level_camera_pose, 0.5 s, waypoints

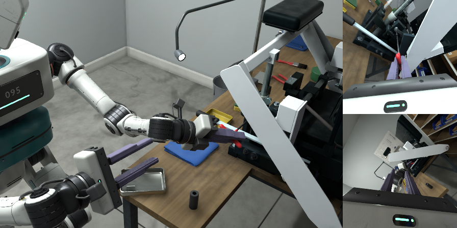R -32 548 637, 69 7 73, 31 88 -37, 36. L 226 673 858, 91 31 29, 40 -86 -32, 10. Camera 1632, 2 57 82, 100 -4 0
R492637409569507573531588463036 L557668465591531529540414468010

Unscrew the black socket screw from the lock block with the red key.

R492637409568507573531588463036 L558668465590530532540413470000
